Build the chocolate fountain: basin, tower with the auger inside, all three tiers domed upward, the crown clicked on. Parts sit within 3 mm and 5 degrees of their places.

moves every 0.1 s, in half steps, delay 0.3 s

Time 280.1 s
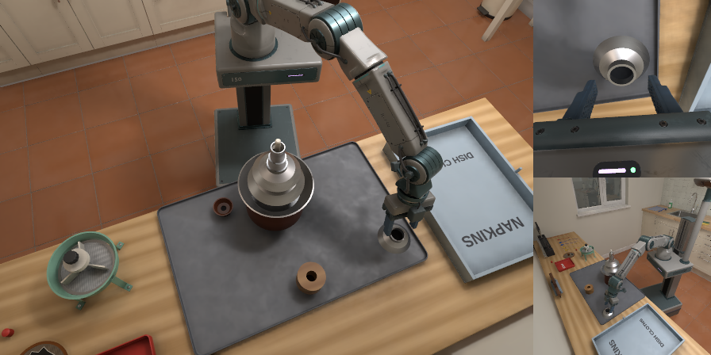C561 R589719329507596472596501526066e538630412

R501508498
hold
hold
R500500500500500500463
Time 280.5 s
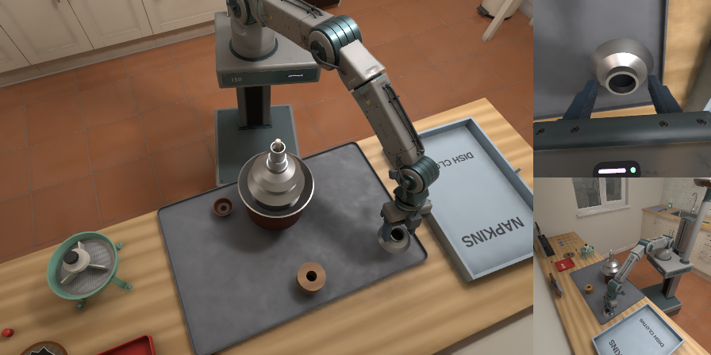C561 R589724328507596472596501526066e538633411

hold
hold
hold
hold
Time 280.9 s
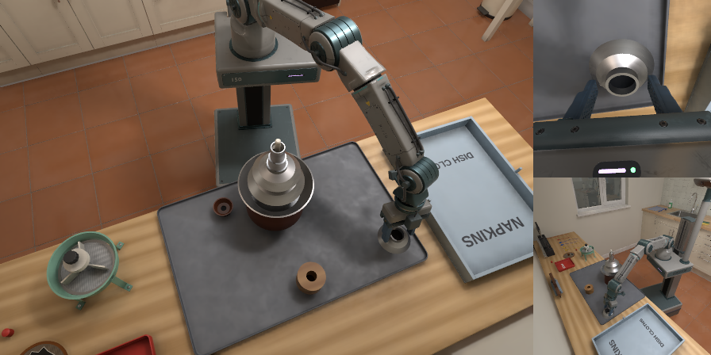C561 R589724328507596472596501526052e538634411

hold
R500476500
R498452501
R482432506500498500500
R464426511
R448418515500498500500
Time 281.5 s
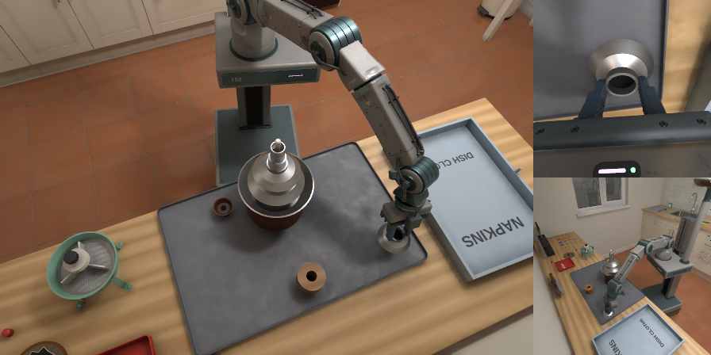C561 R590721328507596472596501526041e538630412

R437416520500496500500
R432416521500496500500
R432418521500496500500
R434418522502496501500
